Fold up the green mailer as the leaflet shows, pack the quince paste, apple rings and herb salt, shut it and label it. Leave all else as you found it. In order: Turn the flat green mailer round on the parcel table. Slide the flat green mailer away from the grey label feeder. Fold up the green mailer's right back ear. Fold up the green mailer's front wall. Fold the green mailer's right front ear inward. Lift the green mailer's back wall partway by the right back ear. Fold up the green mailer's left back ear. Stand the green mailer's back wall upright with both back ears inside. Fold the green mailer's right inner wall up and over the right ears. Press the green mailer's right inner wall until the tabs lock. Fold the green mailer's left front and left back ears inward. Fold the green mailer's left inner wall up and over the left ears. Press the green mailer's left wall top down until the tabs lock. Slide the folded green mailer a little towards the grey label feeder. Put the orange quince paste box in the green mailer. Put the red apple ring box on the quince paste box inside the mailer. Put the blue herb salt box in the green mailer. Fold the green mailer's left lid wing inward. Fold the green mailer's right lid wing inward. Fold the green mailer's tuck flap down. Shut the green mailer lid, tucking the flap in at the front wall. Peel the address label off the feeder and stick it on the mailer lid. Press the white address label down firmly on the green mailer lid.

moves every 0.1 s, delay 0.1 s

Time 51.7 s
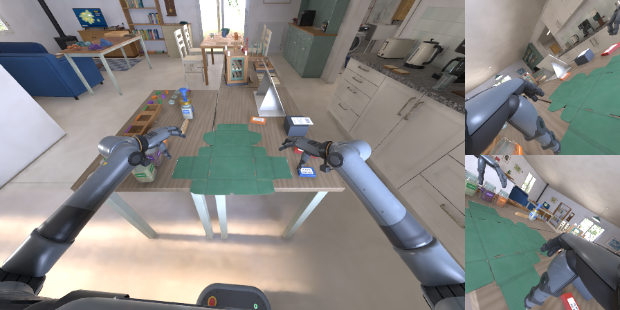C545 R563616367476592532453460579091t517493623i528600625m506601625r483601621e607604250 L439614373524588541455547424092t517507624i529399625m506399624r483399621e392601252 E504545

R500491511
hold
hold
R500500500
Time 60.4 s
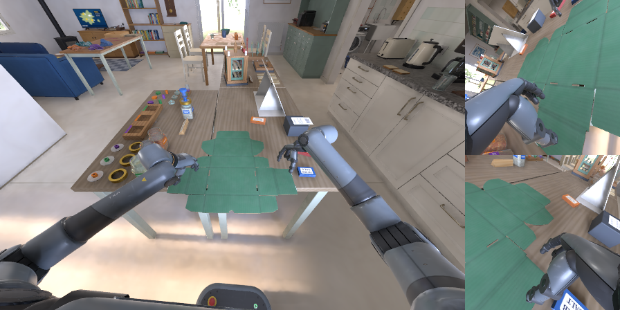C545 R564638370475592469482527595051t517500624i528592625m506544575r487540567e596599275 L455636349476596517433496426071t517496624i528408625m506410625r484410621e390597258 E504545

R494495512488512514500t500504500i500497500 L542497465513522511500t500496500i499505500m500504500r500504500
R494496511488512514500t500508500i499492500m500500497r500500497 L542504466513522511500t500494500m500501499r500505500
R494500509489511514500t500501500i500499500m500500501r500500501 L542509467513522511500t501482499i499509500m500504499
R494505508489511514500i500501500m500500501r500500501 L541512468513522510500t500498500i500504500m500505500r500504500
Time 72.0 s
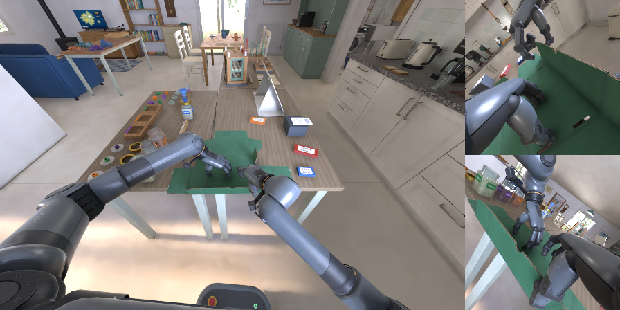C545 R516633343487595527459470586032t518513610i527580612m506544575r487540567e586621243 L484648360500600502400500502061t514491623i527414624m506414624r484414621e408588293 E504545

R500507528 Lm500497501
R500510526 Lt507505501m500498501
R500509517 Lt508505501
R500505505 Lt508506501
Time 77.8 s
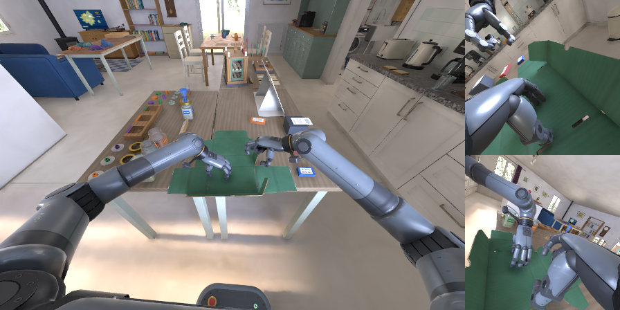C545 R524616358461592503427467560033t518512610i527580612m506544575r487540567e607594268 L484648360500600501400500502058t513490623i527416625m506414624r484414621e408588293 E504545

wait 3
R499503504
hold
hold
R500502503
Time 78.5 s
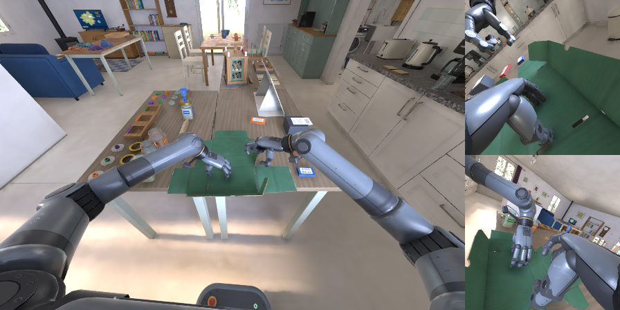C545 R524616358461592504427467560033t518512610i527580612m506544575r487540567e607594269 L484648360500600501400500502058t513490623i527416625m506414624r484414621e408588293 E504545

hold
Rt500500501i500501502
Rt499496506i500507508m500501511r500499505
Rt499487511i501516512m500510531r500501524
Rt500479510i502521509m500538545r499527549
Rt500481505i501516503m500559535r496555548
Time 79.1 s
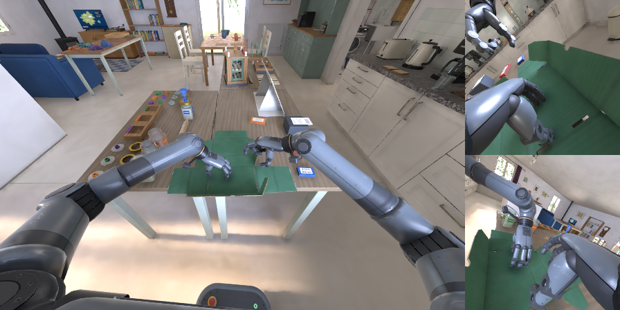C545 R524616358461592504427467560050t516504620i528593623m506548598r487539584e607594269 L484648360500600501400500502058t513490623i527416625m506414624r484414621e408588293 E504545

Rm500551517r495563526
Ri500503500m500525502
Rt500498500m500510500
Rm500504500r499506499
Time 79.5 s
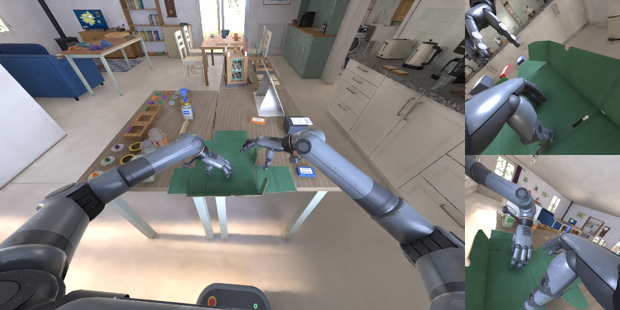C545 R524616358461592503427467560096t517488622i529606623m506604625r482604622e607594269 L484648360500600501400500502058t513490623i527416625m506414624r484414621e408588293 E504545

hold
R499502504t500502501i500498501m500498500r500498500
R501505511501494497500t500504501i500499500m500499499r500495500
R502508519502487493500t500509503i500496501m500498500r501493500
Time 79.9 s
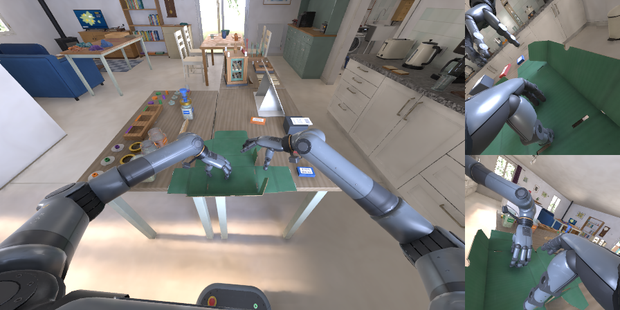C545 R525617359462593503425467557096t517490623i529603625m506605625r482604621e606593271 L484648360500600501400500502058t513490623i527416625m506414624r484414621e408588293 E504545

R503510523502484492500t500503501m500497500r500498500
R502510523502483492500t500506500i499495500m500493500r500496500
R503509523503483492500m500489500r500496500
R503509523503483492500t500505500i500495500m500489500r500494500
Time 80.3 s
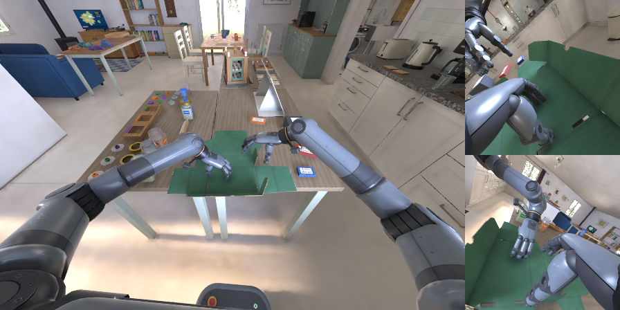C545 R526620366472596499411474538086t517496624i528598625m506600625r483599621e601590280 L484648360500600501400500502059t513490623i527416625m506414624r484414621e408588293 E504545

R503510523503483492500t500504500i500496500m500495500r501491500
R503510523503484492500t500507500i499494500m500495500r500495500
R503510523503484491500i499490500m500495500r501492500
R503510523503484492500t500505500i499490500m500493500
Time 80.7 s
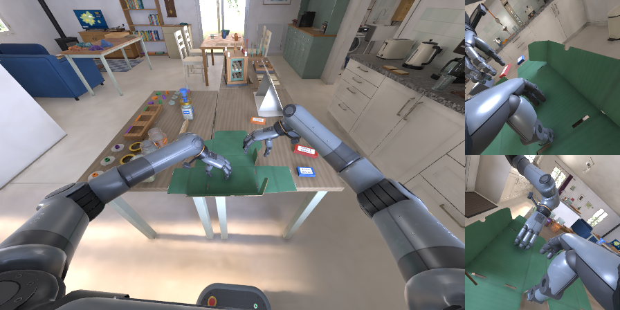C545 R528623375483599498402484513072t517503624i528591625m506591625r483591621e590584292 L484648360500600501400500502059t513490623i527417625m506414624r484414621e408588293 E504545

R502514519502488494500t500504500i499491500r501490500
R501518515501493496500t500506500m500494500r501494500
R501521511t500511500i500496500m500495500r500496500
R500523509t500511500i500495500m500493500r501494500
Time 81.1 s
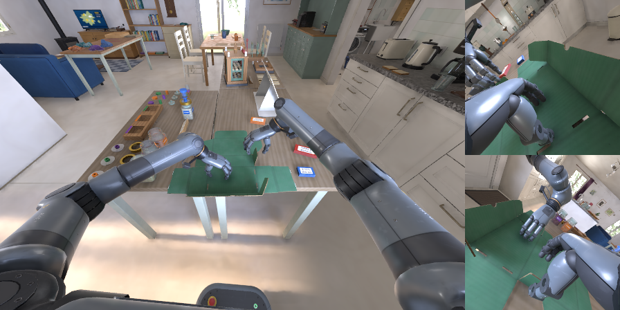C545 R530630382491600499400491497054t517511624i527580625m506583625r484581621e574577301 L484648360500600501400500502059t513490623i527416625m506414624r484414621e408588293 E504545

R500524509t500511500i500495500m500490500
R499522510t500503500i499494500m500495500r500495500
R499515507t500503500i500495500m500494500r500495499
Ri500498499m500499499
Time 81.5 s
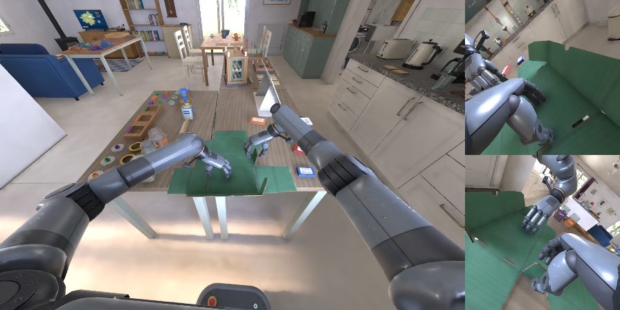C545 R530637384491600499400491498038t517519624i526573625m506575625r485575621e565575304 L484648360500600501400500502059t513490623i527416625m506414624r484414621e408588293 E504545

Rt500508499i500496499m500497499r500497500
Rt500503500i500497500m500496500r500496500
Rt500504500i500496500r500496500
R499503503t500503500i500496500m500496500r500495500
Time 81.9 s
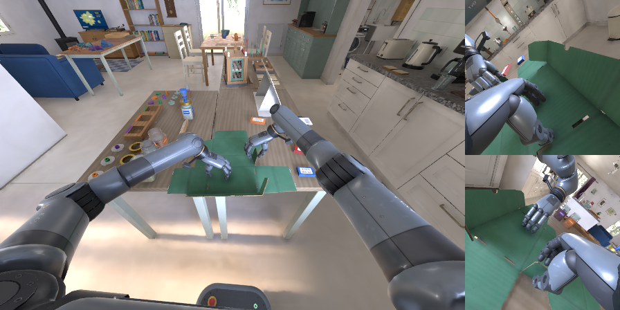C545 R530637384491600500400491498029t517524624i526570625m506570625r485570621e566575304 L484648360500600501400500502059t513490623i527416625m506414624r484414621e408588293 E504545

Rt500504500i500496500m500495500r500495500
Rt500504500i500496500m500495500r500495500
Rt500504500i500496500m500495500r500495500
Rt500504500i500496500m500495500r500495500
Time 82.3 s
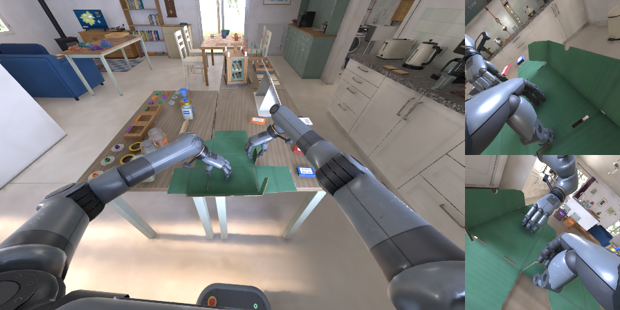C545 R530638384492600500400492498019t517529624i525565624m506564625r486564621e565575304 L484648360500600501400500502059t513490623i527416625m506414624r484414621e408588293 E504545

Rt500504500i500496500m500495500r500495500
Rt500504500i500496500m500495500r500495500
Rt500504500i500496500m500495500r500495500
Rt500504500i500496500m500495500r500495500
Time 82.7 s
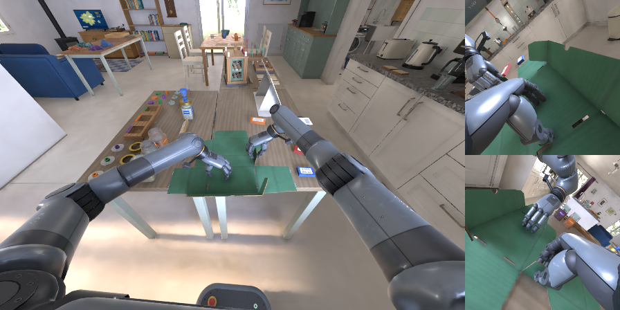C545 R530638384492600500400491498010t517533624i525560625m506559625r486558621e565575304 L484648360500600501400500502059t513490623i527416625m506414624r484414621e408588293 E504545

Rt500505500i500495500m500495500r500495500
Rt500505500i500495500m500495500r500495500
Rt500505500i500495500m500496500
Rt500503499i500499499m500499499r500499500
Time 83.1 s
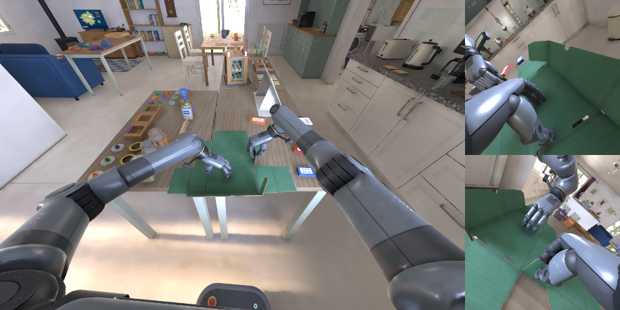C545 R530637384491600500400491498001t517537624i524554625m506553625r487553622e565575304 L484648360500600501400500502059t513490623i527416625m506414624r484414621e408588293 E504545

Rt501510496i500496498m500498498r500498499
Rt502517493i499493497m500496497r500497499
Rt502519493i499492497m500495497r500496498
Rm500494497
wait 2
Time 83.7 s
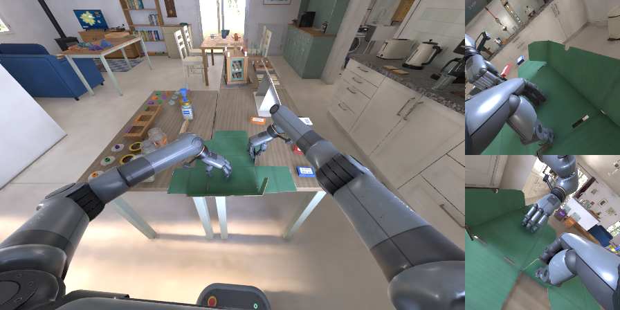C545 R530638384492600500400492498000t517539623i524553624m506553624r487553621e565575304 L484648360500600501400500502059t513490623i527416625m506414624r484414621e408588293 E504545

R498499498501500496500t503521491i499490496m500493497
R495496491502501492500t505532484i499484492m500490495r500494497
R494496485503503490500t506535481i499482491m500489494
R493498482504505490500t506536481i499482491
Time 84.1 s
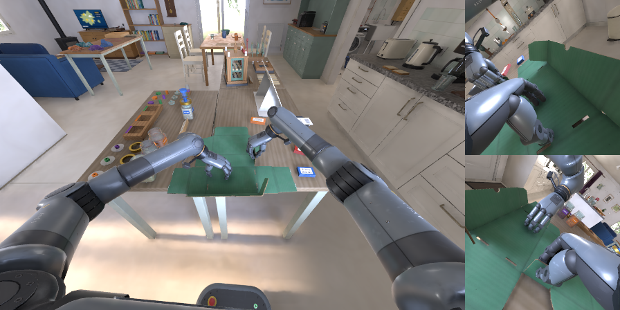C545 R529637380502600503400502499000t516539623i524553624m506552624r487552620e576581299 L484648359500600501400500502059t514490623i527416625m506414624r484414621e408588293 E504545

R491500481505507492500e533510483
R491502481505509494500r500496498
R493505482508508498500
R495508482512505502500
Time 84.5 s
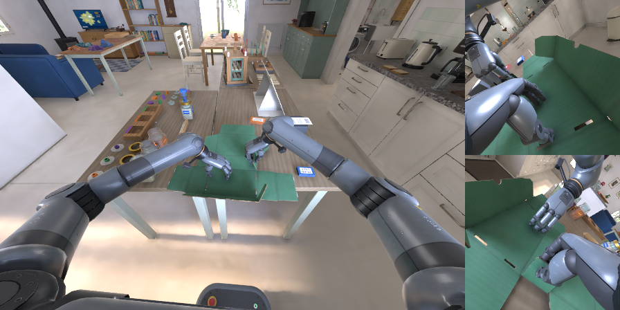C545 R527637372512599512401511511000t516540623i524553624m506553624r487553620e589585291 L484648359500600501400500502060t515490623i527414625m506414624r484414621e408588293 E504545

R496512482515503504500 L494521498
R497518482515501504500
R498524483512500505500
R500530484506500506500 L495521498
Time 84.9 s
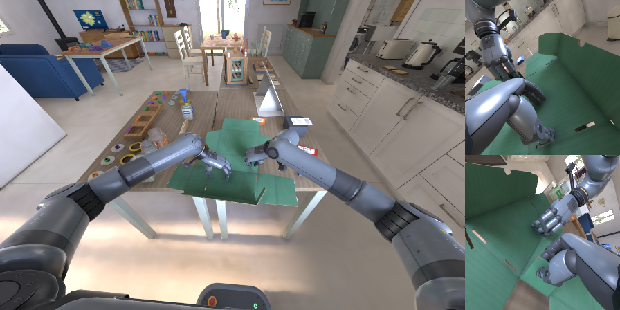C545 R527638368508594533401503515000t514540623i524554624m506553625r487554621e598590282 L484648360500600501400500502060t515490623i527414625m506413624r484414621e408588294 E504545

R501532489501500504500
Rt510534482i498478490m500488494r500494498 L496521499
R501525502492497499500
R499504506499500500500 L499504506499500500500
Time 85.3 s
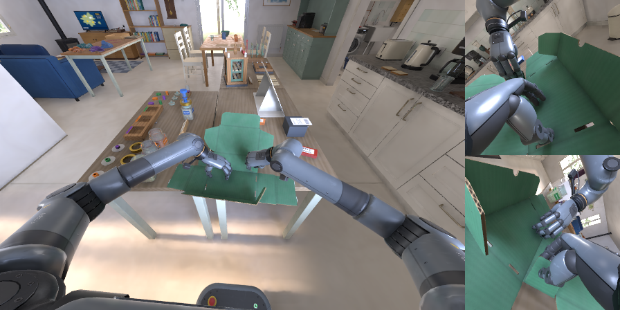C545 R527639366505592539401499516000t511542622i524556625m506554625r487555621e602593277 L484648360500600502400500502059t514490623i527414625m506414624r484414621e408588295 E504545

hold
R498506503
Rt510533482i498479490m500487493r501491496
hold
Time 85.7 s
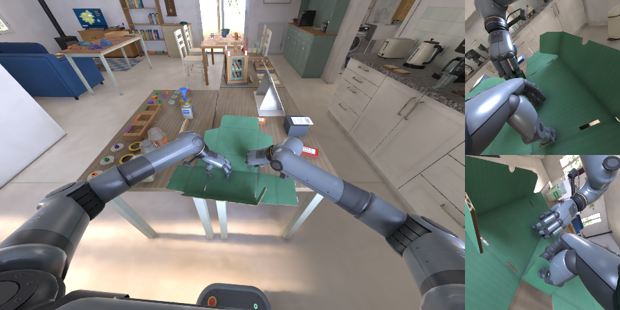C545 R527638365505591540402498518000t512542622i524555625m506555625r487556622e602593274 L484648360500600501400500502061t517492624i527414625m506414624r484414621e408588293 E504545

L500505500
hold
R499506503500498500500
R499506506500496500500
